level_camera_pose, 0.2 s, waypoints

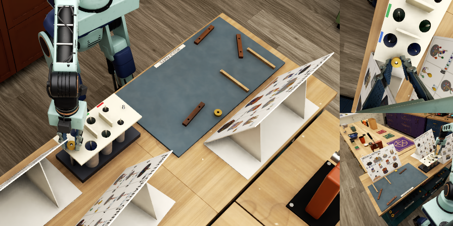R -171 1397 879, 0 100 0, 99 0 -13, 27. Base. Camera 1539, 7 81 58, 100 -9 0
R457849470500600500599500487027 B500500500

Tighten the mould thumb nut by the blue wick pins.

R457849470500600500599500484020
